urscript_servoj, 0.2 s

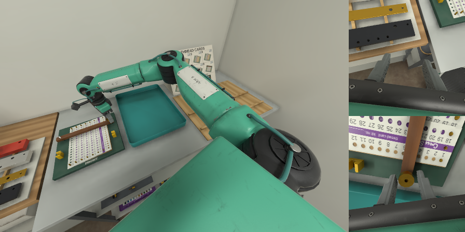R joints 96 14 -108 70 -79 77 -47, 690 -45 856, -1 -1 -100, 98 19 -1, 37. L joints 64 101 -69 126 -81 45 -13, 467 434 932, 50 -35 -79, -57 -82 0, 60. Torso joints 552. Base. Head -39 46. Camera 116 -49 1344, 53 -44 -72, -63 -77 0
servoj([1.6774, 0.2401, -1.8822, 1.2259, -1.3722, 1.3463, -0.8174]) # right
rq_move(169) # right
servoj([1.1111, 1.7686, -1.2123, 2.2020, -1.4201, 0.7912, -0.2210]) # left
rq_move(116) # left
set_torso([0.552])
set_base([0.000, 0.000, 0.0000])
set_head([-0.6864, 0.8093])

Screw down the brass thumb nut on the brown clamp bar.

servoj([1.6583, 0.2469, -1.8499, 1.2277, -1.4009, 1.3667, -1.3108]) # right
set_base([0.000, 0.000, 0.0003])
